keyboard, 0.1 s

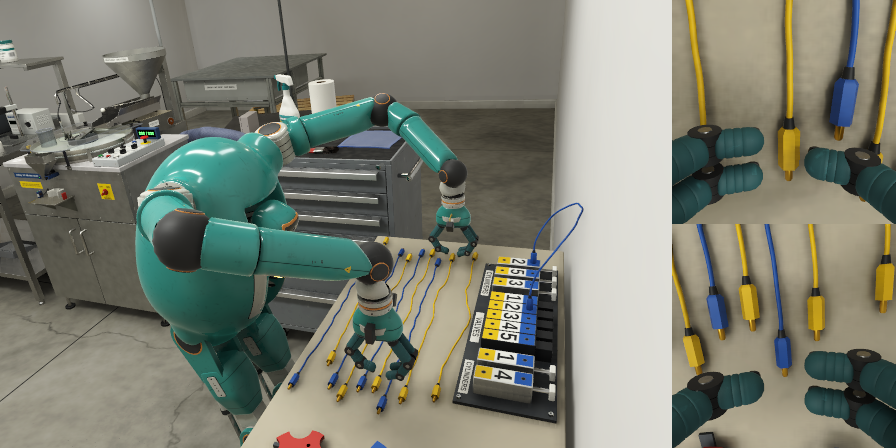R 22 665 752, 2 100 0, 92 -1 -39, 22, tips 0 -20 129, 12 20 130, -12 19 130. L 256 716 1260, 0 100 -2, -93 1 36, 23, tips 0 20 130, 12 -19 130, -12 -20 130. Base. Camera 737, -4 43 90, 100 10 0

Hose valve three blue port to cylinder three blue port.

R> a1 f15 s1 L> f3
